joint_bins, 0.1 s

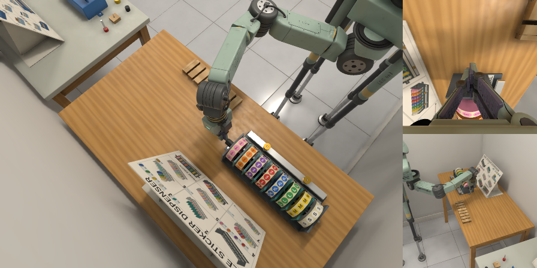R joints 66 102 -83 88 -68 94 114, 739 -156 76, -1 19 -98, -100 0 1, 0. Torso joints 585. Base. Camera 979 15 904, -22 -26 -94, -70 72 -3

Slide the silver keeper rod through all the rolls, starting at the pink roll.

129 131 131 124 131 132 125 85 128 128 128 128
